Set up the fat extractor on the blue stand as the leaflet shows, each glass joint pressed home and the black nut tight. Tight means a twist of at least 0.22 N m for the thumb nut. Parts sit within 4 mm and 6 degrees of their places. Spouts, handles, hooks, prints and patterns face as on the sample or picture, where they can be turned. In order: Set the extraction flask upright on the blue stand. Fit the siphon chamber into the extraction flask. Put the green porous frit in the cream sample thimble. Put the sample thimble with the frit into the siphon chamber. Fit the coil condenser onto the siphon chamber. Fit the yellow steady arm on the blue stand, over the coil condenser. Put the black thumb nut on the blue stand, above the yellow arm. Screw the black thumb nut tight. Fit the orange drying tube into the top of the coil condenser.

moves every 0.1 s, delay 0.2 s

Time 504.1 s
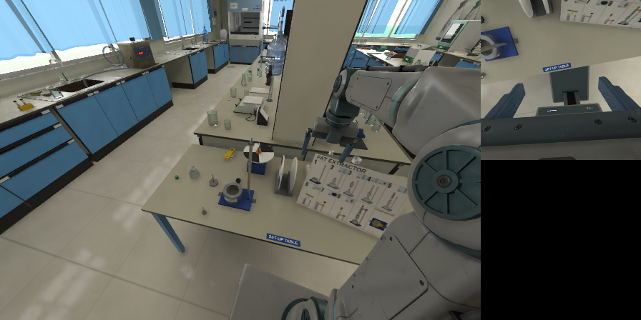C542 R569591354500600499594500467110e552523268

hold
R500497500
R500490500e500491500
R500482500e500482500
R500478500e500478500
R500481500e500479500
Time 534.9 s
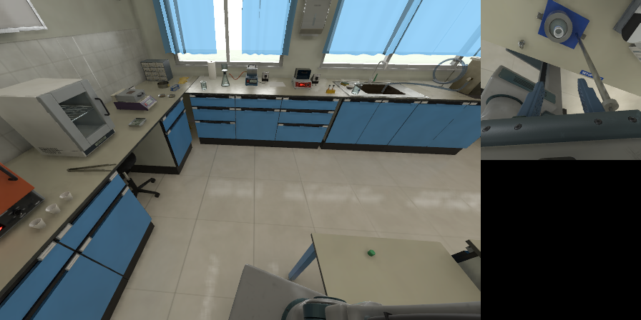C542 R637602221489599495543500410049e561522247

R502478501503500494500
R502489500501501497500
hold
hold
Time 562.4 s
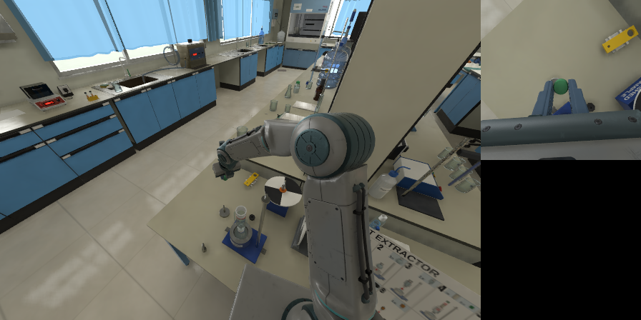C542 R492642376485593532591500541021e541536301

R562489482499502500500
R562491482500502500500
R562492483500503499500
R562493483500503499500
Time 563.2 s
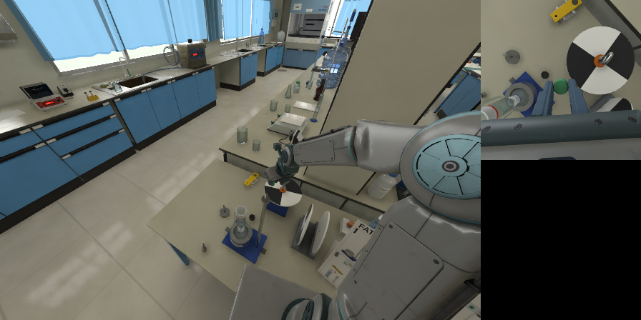C542 R542635363487594533594501534021e560525275

R563498482500504500500e512498482
R564499483500504500500e515500486
R564500483499504500500
R563501483500504499500
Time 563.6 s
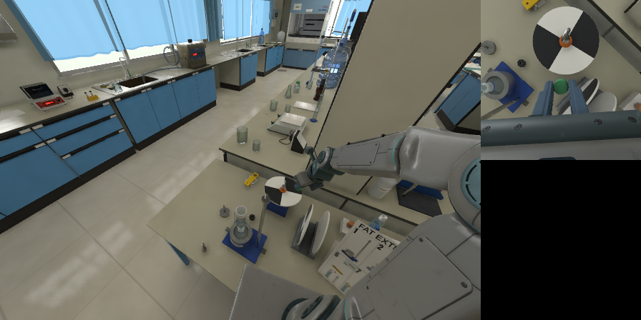C542 R572634355489593534596501528021e565524267

R562501483500504499500
R563502483500503499500
R563504482499503500500
R563505483500504500500
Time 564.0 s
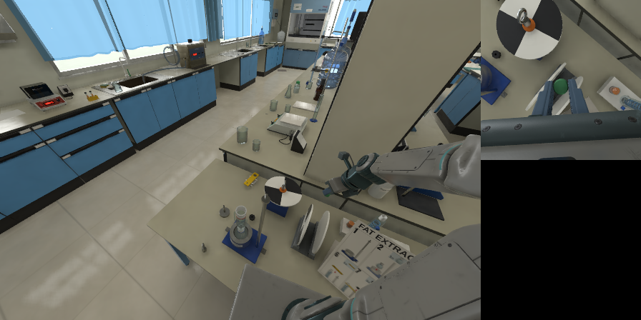C542 R599635347491594534597501523021e573526264

R562506483500504499500
R562508483500503499500
R562510484500503500500
R562513484500503500500e539519494
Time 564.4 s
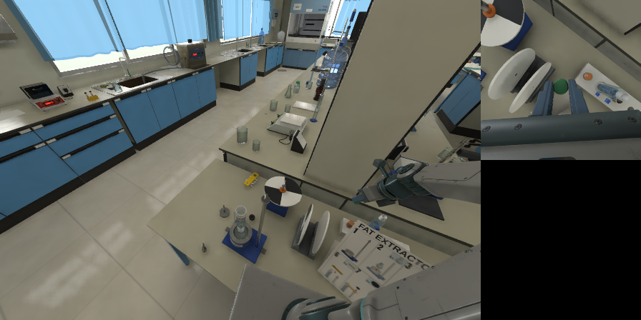C542 R623637341493594535598501519021e587530262

R560516484e540522494
R558522484
R555528486500501499500
R550537488
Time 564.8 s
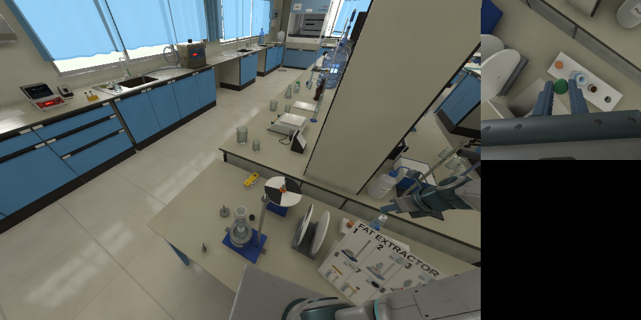C542 R652647334493594535599501517021e604540260

R542545490
R530553494
R519558496
R510557499
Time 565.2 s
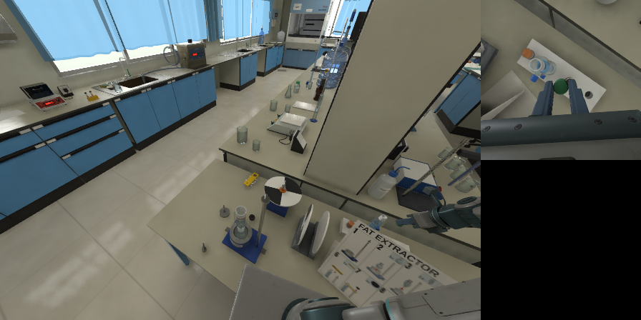C542 R668667330493594535599501516021e620555260

R505551499
R501538500
R500524500
R500511501
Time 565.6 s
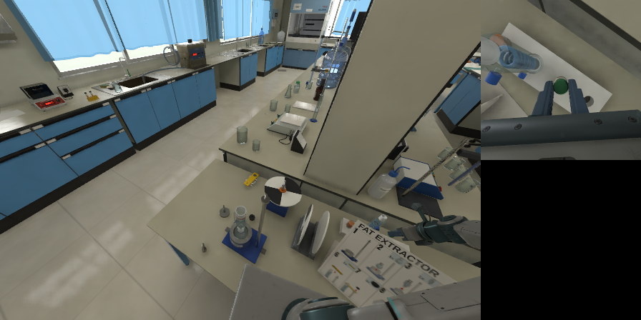C542 R670687329494594535599500516021e629569263

hold
hold
hold
R498505497
R498510495
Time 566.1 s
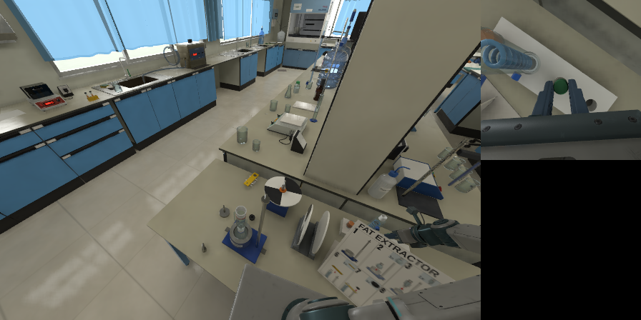C542 R670688330494594535599500516021e630571263

R499512496
R499510499
R499507500
hold
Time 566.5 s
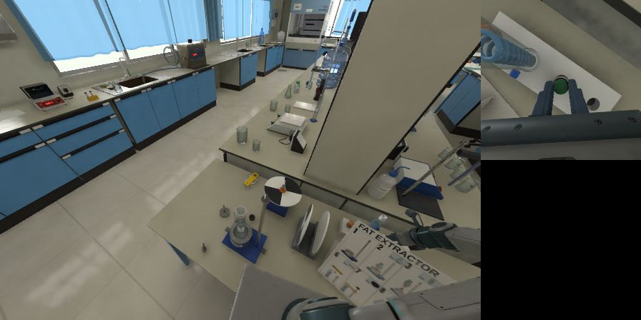C542 R669692329494593535599500516022e632573263

hold
R499501498
R499499498
hold
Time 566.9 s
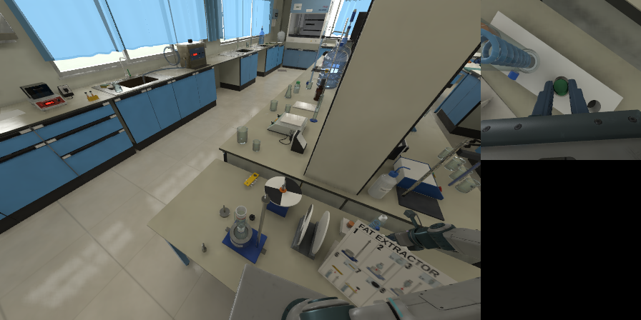C542 R669693329494593535599500516021e632573263

R499499498499500501520
R500499499
hold
hold
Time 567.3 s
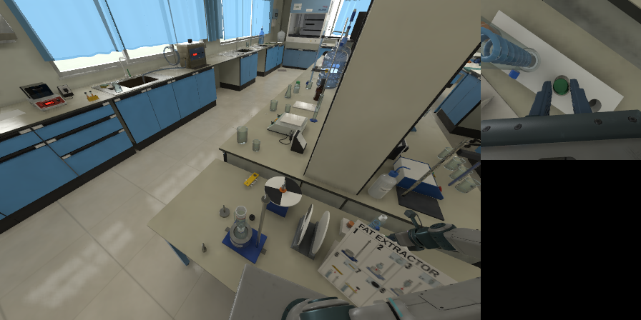C542 R669692328494594535599501516041e632573263

hold
hold
R500504500
R500508501
R500510501
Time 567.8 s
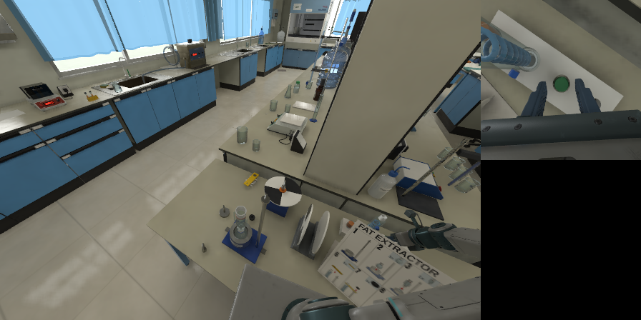C542 R669693328494594535599501516041e632573263

R500509501
R499506500
hold
hold
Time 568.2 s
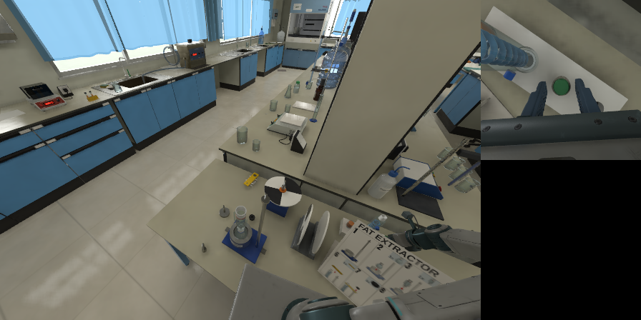C542 R669697329494594535599501516041e633576264

R500500500500500500483
hold
hold
hold
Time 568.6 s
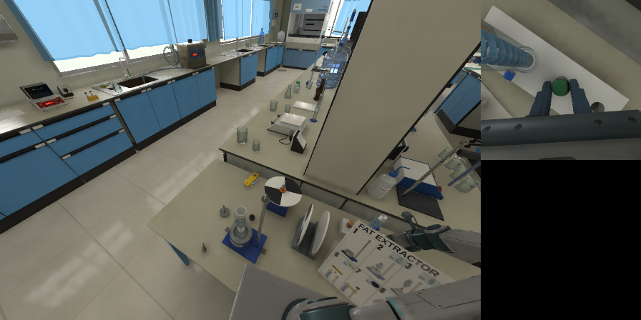C542 R669697329494594535599501516027e633576264

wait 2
R500491500
R500480500
R500465500
R500454500500501500500
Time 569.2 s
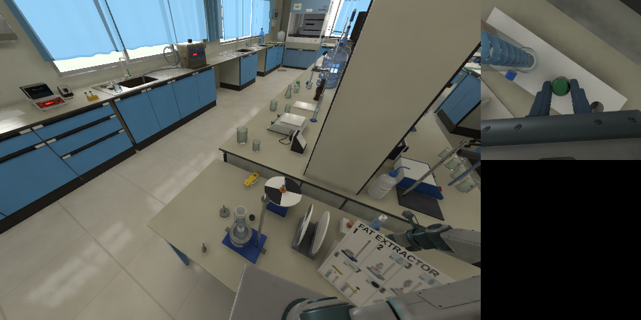C542 R669691329494594534599501516027e632573263

R499444502500503500500
R497440503500505500500
R496438506500506500500
R494438509500506500500
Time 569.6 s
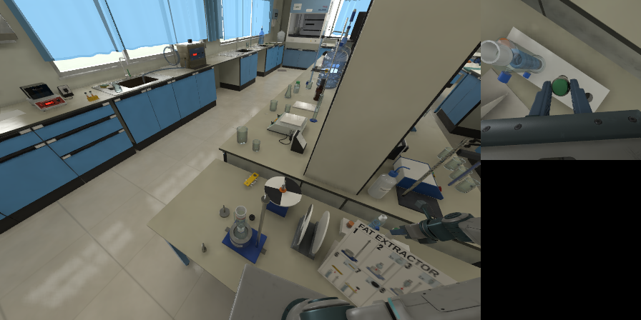C542 R669667330496594535599500510027e623558261

R489440513500507500500
R484442515500507500500
R478445518500508501500
R472449521500508501500
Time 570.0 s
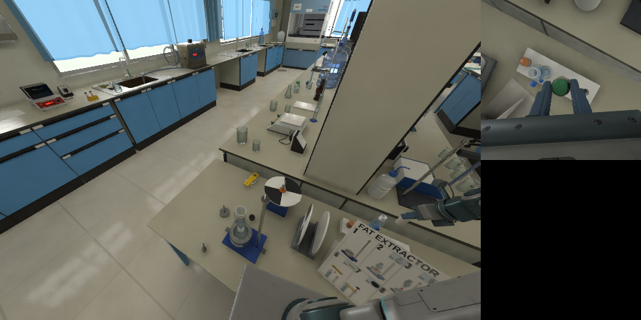C542 R664641335500594535600500500027e608544262

R463456523500508500500
R456463523500508500500
R450470521500509500500
R447475518500509500500
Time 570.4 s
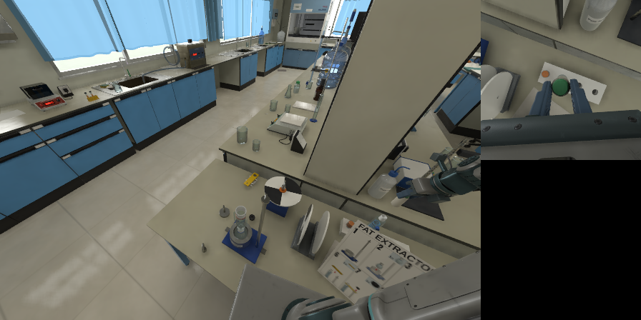C542 R650624343504594535599500489027e591533265

R444479515501509500500
R442483513501509501500
R441486510500509501500
R440487508500509500500
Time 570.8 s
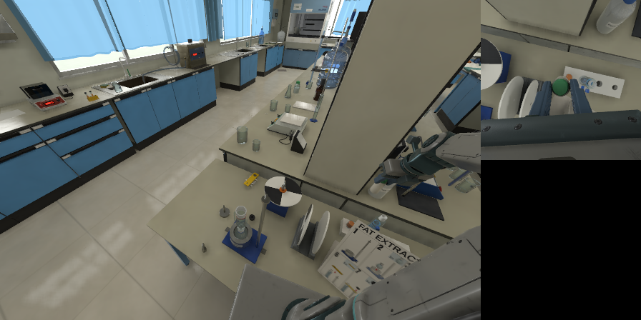C542 R626615350508594534597500475027e572526265

R439488505500509500500
R439490502500509501500
R439491500500510501500
R439492498500510500500
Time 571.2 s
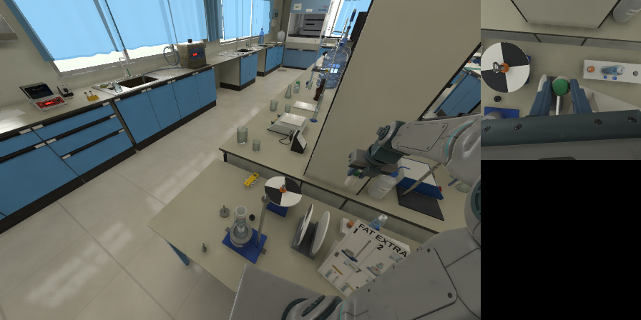C542 R600610352513594533593500462027e555522260

R438492497500509500500
R438493495500509501500e471501485
R439494494500509501500e472502485
R439495492500509501500
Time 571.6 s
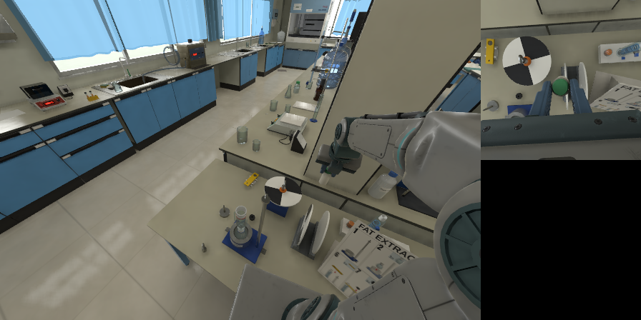C542 R573606351518594530586500449027e541522252

R438497491500509501500
R439498490500509501500
R439499489500508500500
R439501487500508500500
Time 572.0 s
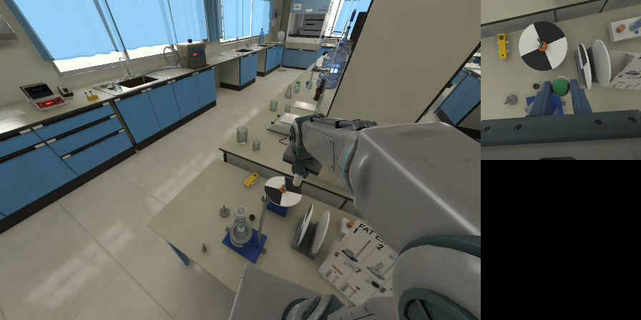C542 R543604346522594528577500437027e531523246

R440506486500508501500e484504496
R441510485499507501500e483504499
R443518485499507501500e480505502
R448527485500506501500e480505506
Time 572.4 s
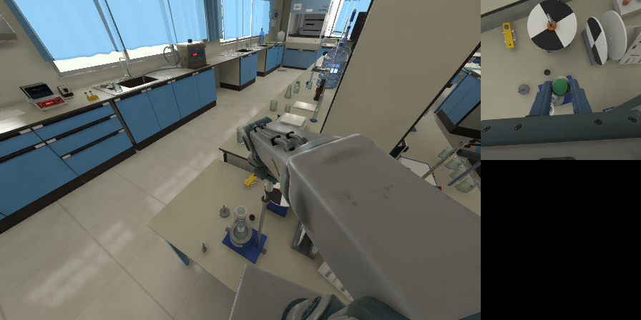C542 R517607340525594524570500429027e524525244

R461535488500505501500e481506510
R474539492500504501500e484505513
R487533496500503501500e490504514
R495522498e496501511
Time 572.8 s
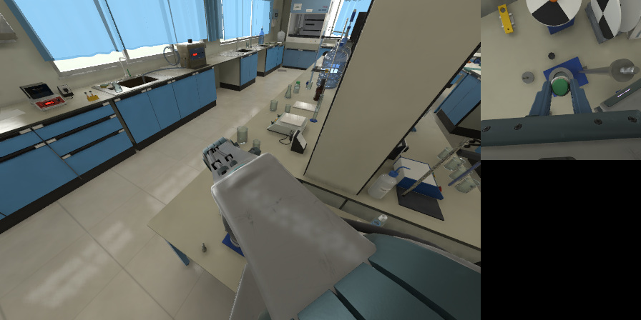C542 R503620335527594523565500424027e515527248

R499510499500501500500e500500507
R500503500e501500503
R500500500e501500500
Re501499500
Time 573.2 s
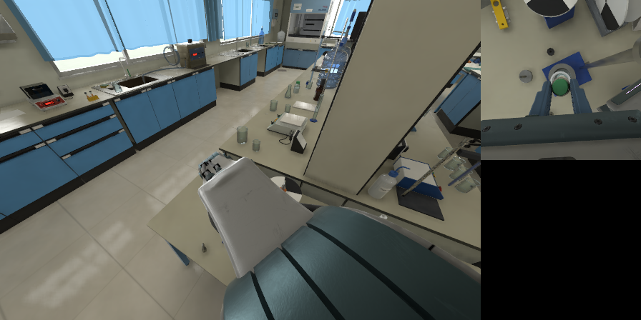C542 R501626335527594522563500422027e514528251

hold
hold
R499508501
R499516502e491504507
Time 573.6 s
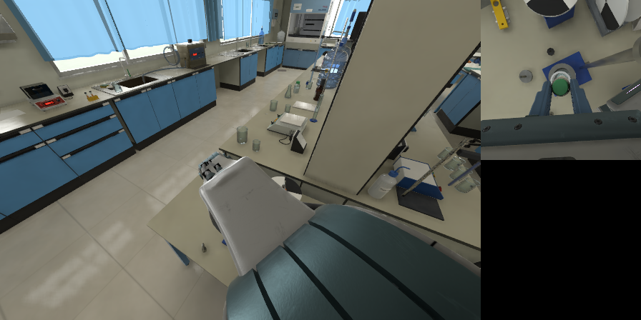C542 R502626335527594522563500422027e514528251

R499522502e491504510
R500524501
R500525499
R500523499
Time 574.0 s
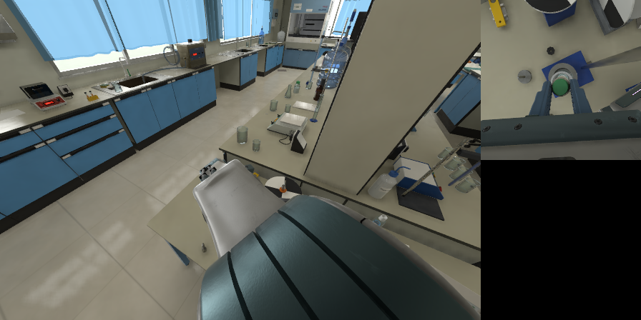C542 R501635335527594522563500422027e509530254

R500518500
R500512500
hold
hold
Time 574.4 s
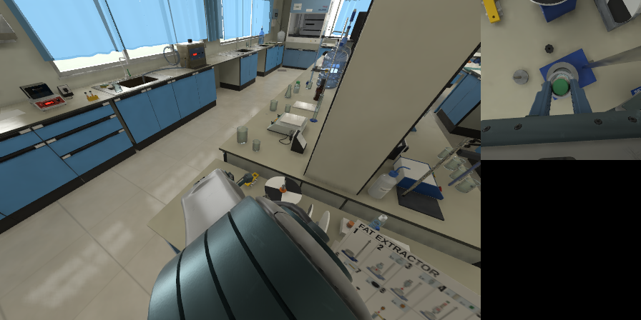C542 R501643335527594522563500422027e503533256

R501500500
hold
R500500500499500500514
hold
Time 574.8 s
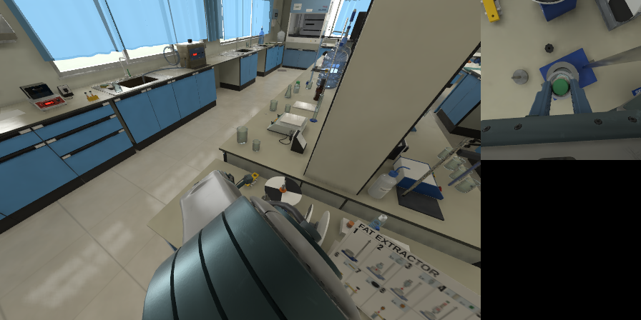C542 R501643335527594522563500422028e503533256

hold
hold
hold
hold
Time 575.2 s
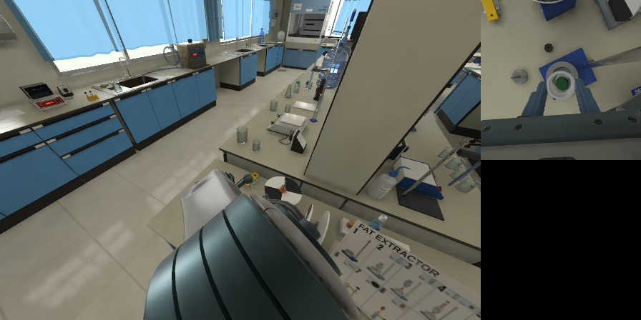C542 R501643335527594522563500422041e503533256

R499492501
R497483502501500500505
R495471505
R496461508500500500500e523489497
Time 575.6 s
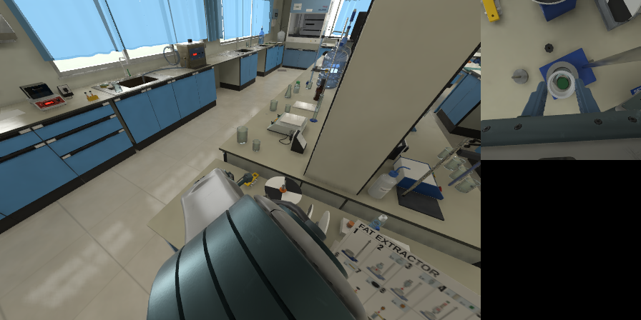C542 R500638336527594522563500423046e504532255

R504451512
R517448514
R534455512e546485502
R548466510500500500500e559485506
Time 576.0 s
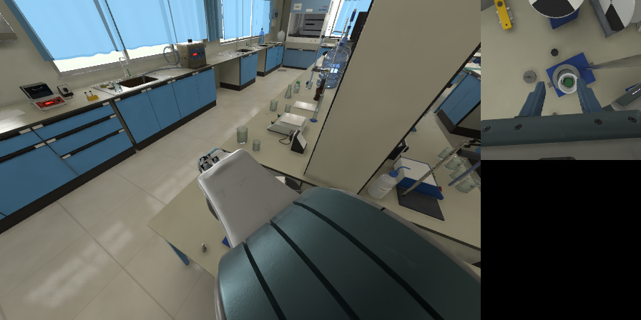C542 R502620340527594522563500423046e516527254

R559479508e576488512
R562490505e591494518
R563499503e587502515
R564503502e570508504
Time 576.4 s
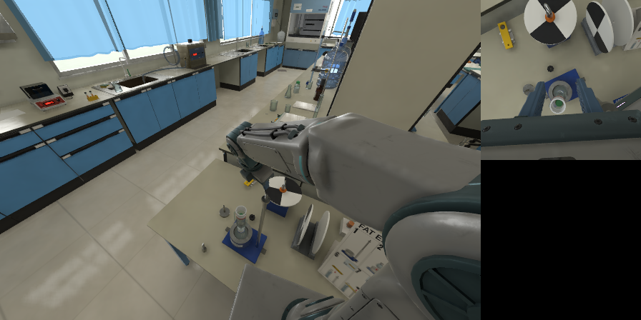C542 R529610344526594522563500423046e549522259

R562506500
R561509500
R562512500
R562514499
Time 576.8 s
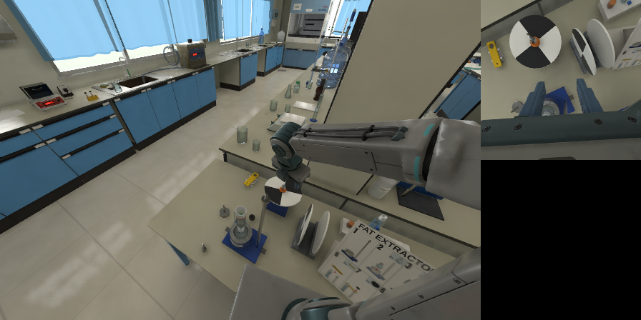C542 R552613345526594522563501423046e575526259

R561516498500501500500
R560518497499503500500
R560518496498511502500e519508498
R559519496497520504500e517508505
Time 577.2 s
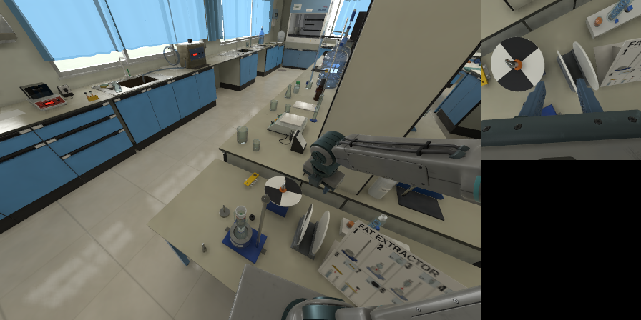C542 R582621344526594520560500420046e588530254

R559521495497527506500e519511510
R558522495497531507500e523514512
R557522494498533507500e527517512
R556523494499534508500e529520511
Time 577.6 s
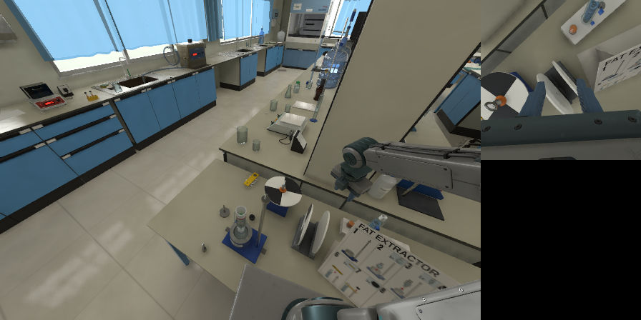C542 R607630342522597505523500403046e597535258

R555525495500535509500e531524508
R555526495501535508500e531526507
R554527496502533508500e530527504
R553527496503531507500e529528503
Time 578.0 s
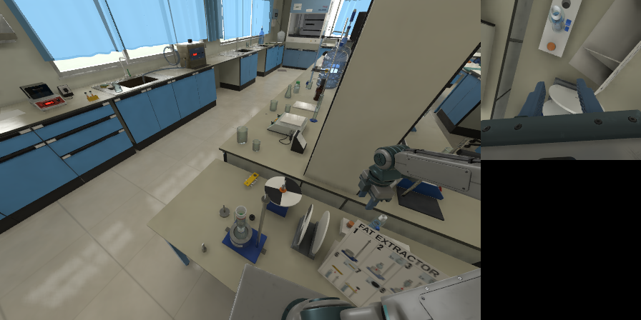C542 R628640340511599497478499402046e610546262

R548527497504527505500e525528501
R541525498503521504500e521525501
R528519498502514503500e515519501
R517513499502508501500
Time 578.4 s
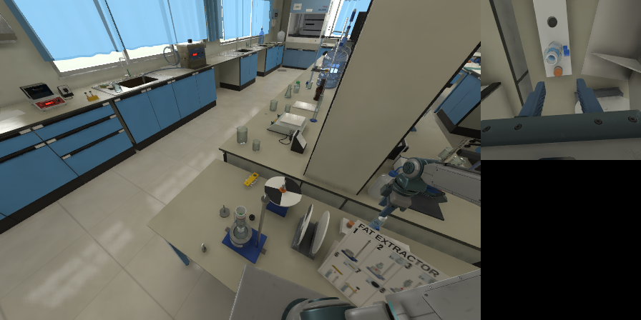C542 R650653338500600499439499420046e622558263

R507507500
R502502500
hold
R500500500500500500500
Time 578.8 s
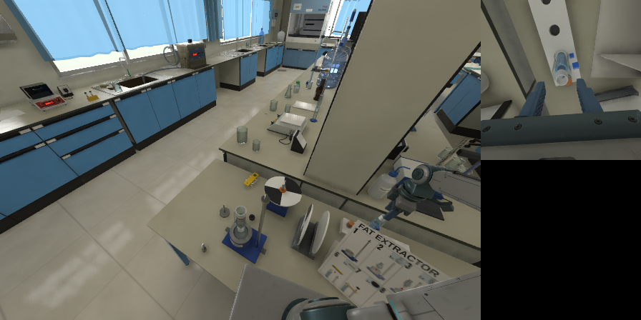C542 R653656338499600500436500423046e624561263

R500500500
R499505500
R498510499
R499515499
R499516500
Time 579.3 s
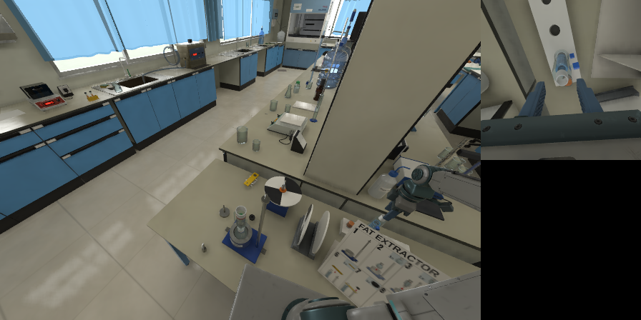C542 R653657338499600500436500423046e624561264

R500514500
R500509500
R500504500
hold
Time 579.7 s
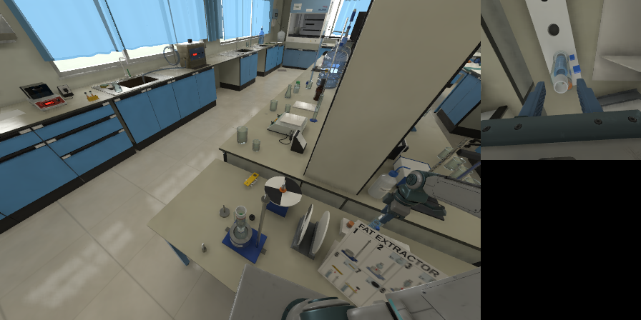C542 R653663338499600500436499423046e626564265

hold
R500500500500500500460
R500500500500500500460
R500500500500500500469
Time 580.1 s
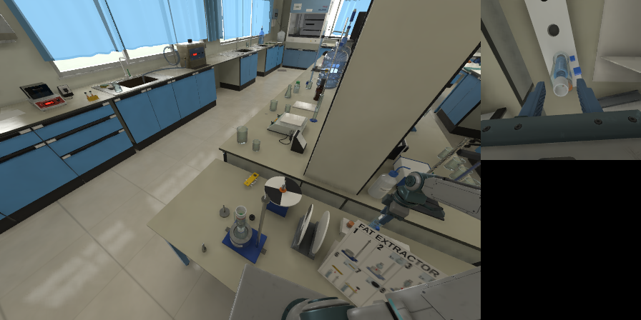C542 R653664338499600500436499423031e626564265

hold
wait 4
R499491500e499498497
R499481500e496493495
R499466500500497500500e492487493
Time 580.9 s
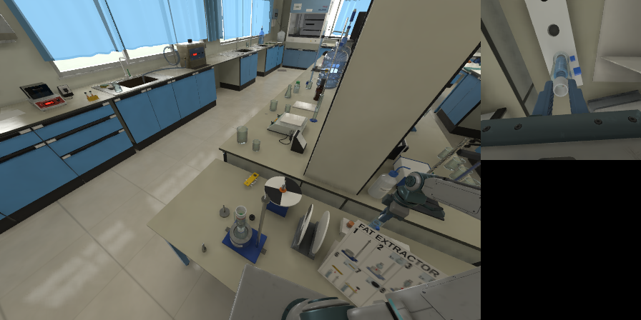C542 R653664338499600500436499423021e626563264

R496454501500493500500e488482492
R487448504500486500500e485479493
R477447508500479500500e483479494
R467449510500475500500e482479495
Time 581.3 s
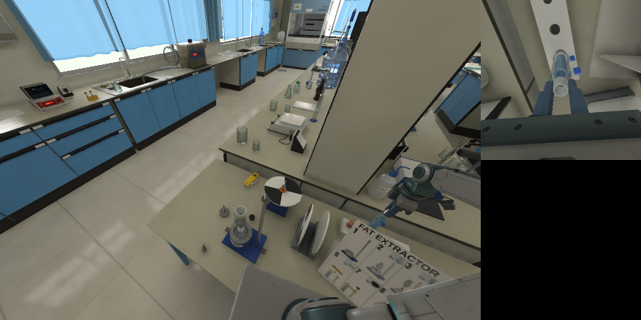C542 R650645339499600500445500417021e621556261

R461453510500473500500e482481496
R456458509500471500500e483483496
R453462508499469500500e485485497
R449465508499467500500e486486498
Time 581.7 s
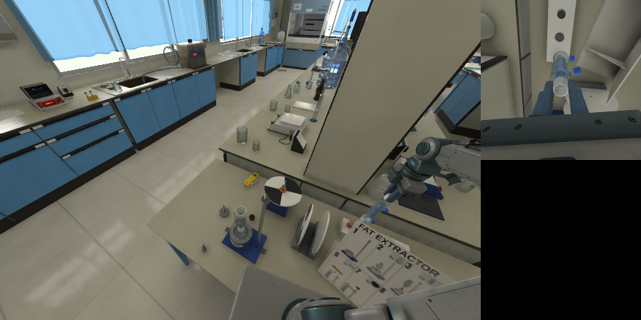C542 R635624343500600500482500402021e613548259

R447468507500466500500e488489498
R446472505500466500500e490491498
R446474504500465501500e492494501
R445477504500464501500e494496503
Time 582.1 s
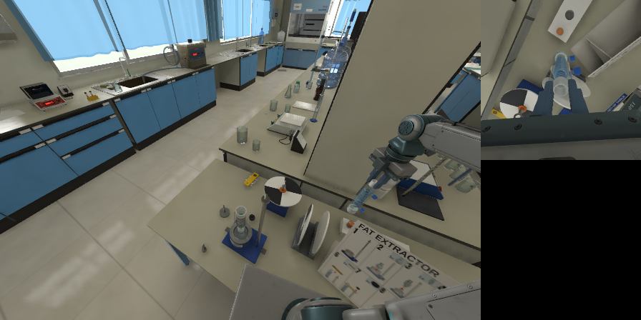C542 R612610346500600500532500405021e608543258

R444479503500464500500e496498505
R444482500500465500500e497499508
R444484499500465500500e499500511
R443485499499465501500e499501515
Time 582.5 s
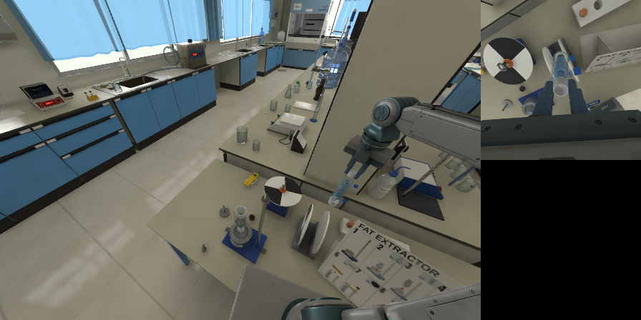C542 R591602346500600500572500430021e605541260

R442487498499465501500e498502519
R441489496500465500500e497502521
R440490495500465500500e494502524
R439491494500465501500e491501528
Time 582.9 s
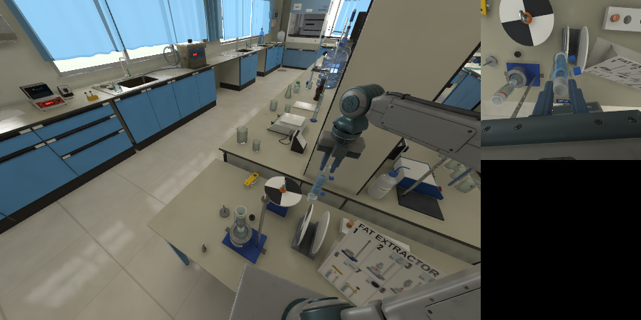C542 R563595345500600500598500482021e604542267

R438494493500466501500e488501530
R439496492500468500500e484500531
R439497491500470500500e480500532
R439499490500472500500e477499531
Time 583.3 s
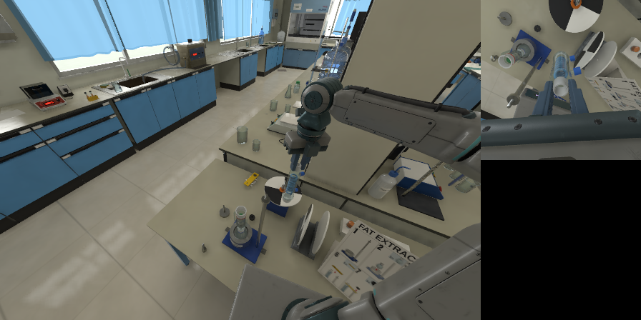C542 R537593342500600500594500533021e599542280

R441501488500473501500e474498529
R446503488500477501500e473498526
R453504489501482500500e474499522
R467505492501488500500
